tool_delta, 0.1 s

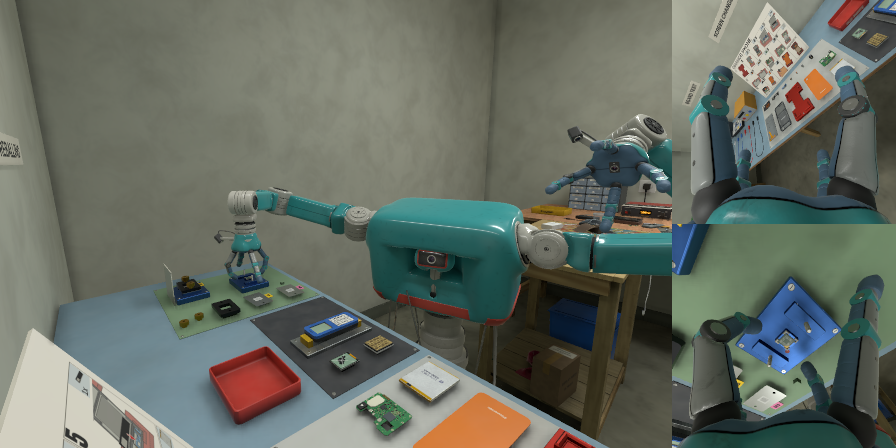R -268 334 930, -1 100 0, 83 1 55, 63, tips 0 -39 119, 89 0 115, 0 38 120, -94 0 111. L 433 60 540, -71 38 -59, -61 9 79, 126, tips 0 73 123, 73 0 123, 0 -73 123, -73 0 123. Base. Camera 370, 0 20 98, 100 2 0

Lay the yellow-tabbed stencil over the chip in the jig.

R485498495505499518521t500490504i503500498m500511504r498500498 L500500500 B500500500
